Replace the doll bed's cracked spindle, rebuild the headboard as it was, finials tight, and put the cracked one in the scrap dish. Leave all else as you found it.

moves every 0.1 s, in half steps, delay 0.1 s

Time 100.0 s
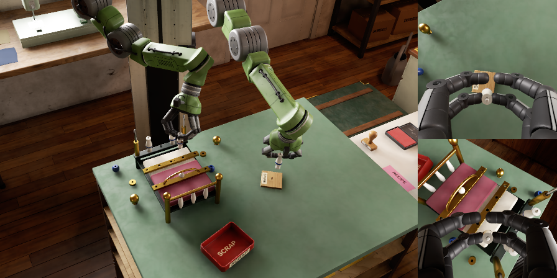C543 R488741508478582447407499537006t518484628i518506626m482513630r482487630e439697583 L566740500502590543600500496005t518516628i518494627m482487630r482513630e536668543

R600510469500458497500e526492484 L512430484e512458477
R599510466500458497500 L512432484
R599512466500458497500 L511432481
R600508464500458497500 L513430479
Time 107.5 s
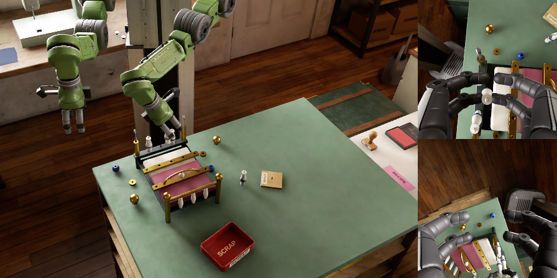C543 R408717497498600499487501599047t518469630i518531630m482532631r482468631e412684570 L478741522538590522550500413005t518516628i518495627m482487630r482513630e493676574

R468488504501514498500 L477506511499508502500
Re497466510 L494502505
hold
hold
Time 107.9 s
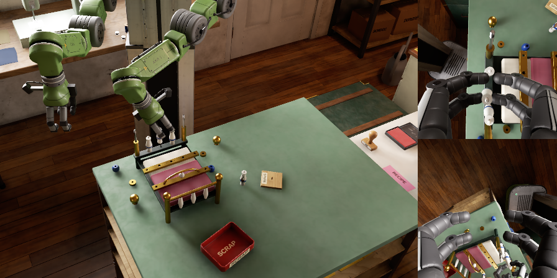C543 R402715498500600500496500600047t518469630i518531630m482532631r482468631e409681569 L473743523539590520546500411005t518516628i518495627m482487630r482513630e491677575

hold
hold
R502500504 L504498501
R505500504 L506498499
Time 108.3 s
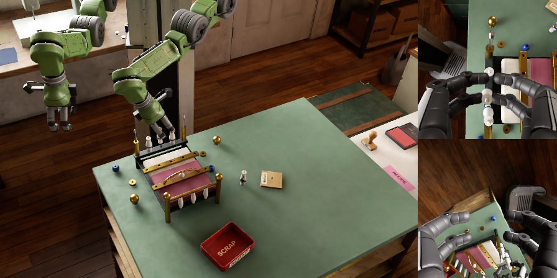C543 R402715498500600500495500600047t518469630i518531630m482532631r482468631e409681569 L473743523539590520546500411005t518516628i518495627m482487630r482513630e491677575

hold
hold
hold
hold
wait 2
